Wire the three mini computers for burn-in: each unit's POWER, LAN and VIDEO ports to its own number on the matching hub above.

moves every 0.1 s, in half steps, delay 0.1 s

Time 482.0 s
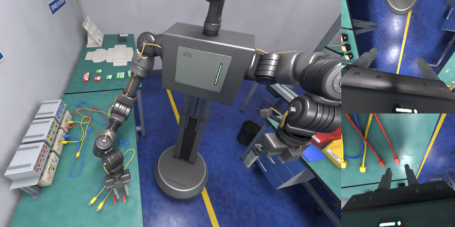C545 R452715310516589458594500535036e440654403 L581612306500600500599500514110e640527312

R499526502
hold
hold
hold
hold
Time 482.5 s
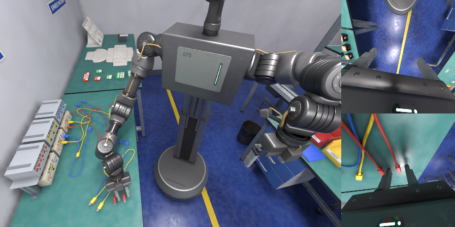C545 R452721310517589458593500537036e440655403 L581612306500600500599500514110e640527312

R500500500500498500464
hold
hold
hold
hold
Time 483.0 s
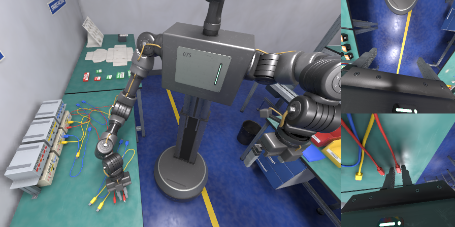C545 R452721310518589458592500538010e440654403 L580612306500600500599500514110e640527312

hold
hold
hold
R500492500
R500476500
R485462503500508500500
